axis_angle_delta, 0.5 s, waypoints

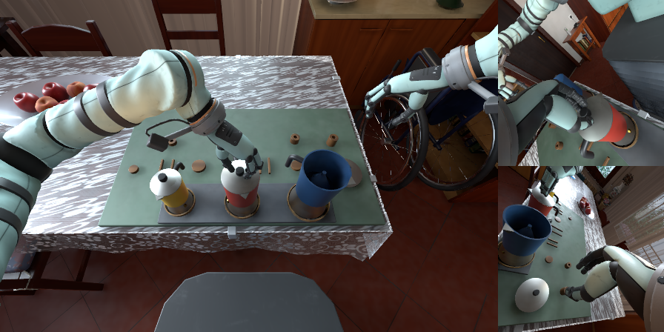R 469 -278 998, -1 0 -100, 49 87 0, 37, tips 13 14 104, 18 65 105, 3 64 105. L 367 19 950, -4 -2 -100, 32 95 -3, 19, tips 12 -23 104, 18 -55 105, 3 -55 105. Head 0 49. Camera 154 -1 1318, 52 0 -85, 0 -100 0

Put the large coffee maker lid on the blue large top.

right position: -0.7 0.1 -1.0; rotation: 0.10 0.14 -0.98 0.5; gripper: 3.7; thumb: 0.0 0.0 0.0; index: 0.0 0.0 0.0; middle: 0.0 0.0 0.0
left position: 0.2 0.5 2.4; rotation: 0.03 0.03 1.00 2.0; gripper: 2.3; thumb: 0.1 0.1 0.1; index: 0.0 -0.2 0.0; middle: 0.0 -0.2 0.1
